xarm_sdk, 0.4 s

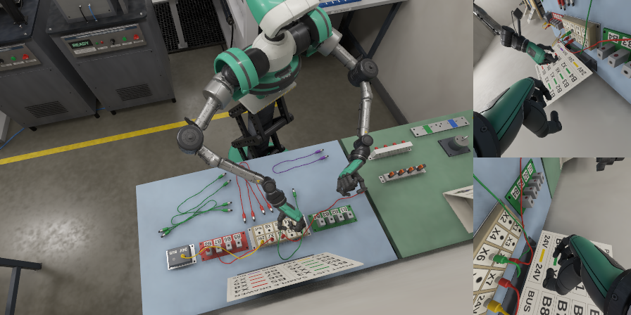R 562 -373 999, 52 -52 -68, 71 70 1, 14, tips 17 26 106, 17 67 107, 6 43 74, -10 40 66, -21 39 59. L 623 -108 1082, 89 -43 -17, 43 90 1, 15, tips 17 -26 106, 18 -67 107, 6 -43 74, -10 -40 66, -21 -39 60. Base. Camera 613 -645 2021, -39 27 -88, 62 78 -3
right.set_servo_cartesian([561.6, -373.5, 999.0, 179.3, 47.1, 134.3])
right.set_gripper_position(122)
right.move_thumb(17.3, 26.5, 106.1)
right.move_index(17.2, 67.4, 107.3)
right.move_middle(6.4, 43.0, 73.6)
right.move_ring(-9.8, 40.2, 65.9)
right.move_little(-20.9, 39.4, 59.4)
left.set_servo_cartesian([622.9, -107.9, 1082.2, 177.1, 80.3, 151.4])
left.set_gripper_position(128)
left.move_thumb(17.5, -25.9, 106.5)
left.move_index(17.5, -67.4, 107.3)
left.move_middle(6.2, -43.4, 74.4)
left.move_ring(-9.7, -40.3, 66.4)
left.move_little(-21.2, -39.0, 59.7)
base.move(0.0, 0.0, 0.0)

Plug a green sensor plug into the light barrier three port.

right.set_servo_cartesian([557.7, -365.6, 999.2, 179.1, 44.2, 132.1])
right.set_gripper_position(139)
right.move_thumb(17.3, 24.5, 106.1)
right.move_index(17.2, 69.4, 107.3)
right.move_middle(6.4, 43.9, 72.9)
right.move_ring(-9.9, 39.7, 65.4)
right.move_little(-21.4, 39.2, 58.7)
left.set_servo_cartesian([623.2, -108.1, 1082.0, 177.1, 80.3, 151.4])
left.set_gripper_position(132)
left.move_index(17.2, -68.2, 107.4)
left.move_middle(6.1, -43.4, 74.9)
left.move_ring(-9.7, -40.4, 66.5)
left.move_little(-21.0, -39.2, 60.0)
base.move(-0.2, 0.1, 0.0)
